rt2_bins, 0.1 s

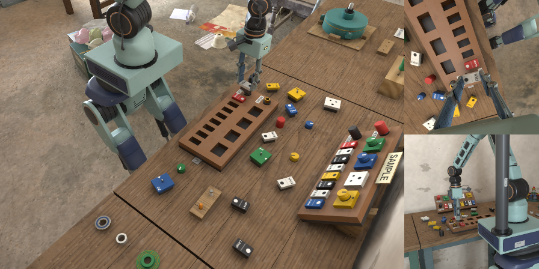R 367 189 100, 0 1 -100, -100 9 0, 45. Base. Camera 770 -602 777, -41 54 -74, 79 61 2

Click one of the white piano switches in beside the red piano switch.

0 126 115 124 128 128 133 193 128 128 128
